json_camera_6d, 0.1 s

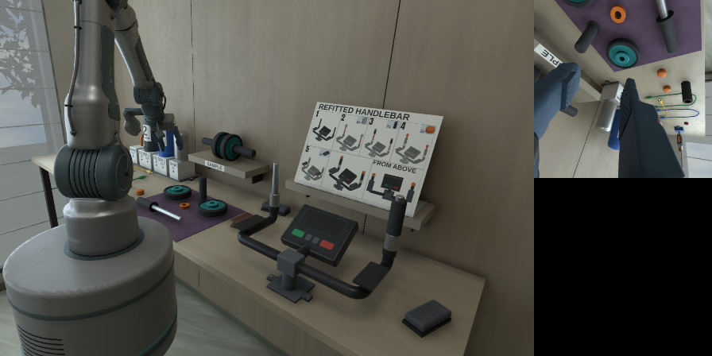R -392 -119 1224, -5 61 79, -99 4 -9, 52. Base. Camera 579, 4 -95 -32
{"arm": {"position": [-0.392, -0.119, 1.224], "rotation": [0.088, 0.790, -0.607, -0.995, 0.039, -0.094], "gripper": 0.052}, "base": [0.000, 0.000, 0.000]}

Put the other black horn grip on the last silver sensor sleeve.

{"arm": {"position": [-0.446, -0.111, 1.253], "rotation": [0.110, 0.789, -0.604, -0.989, 0.028, -0.144], "gripper": 0.052}, "base": [0.000, 0.000, 0.000]}
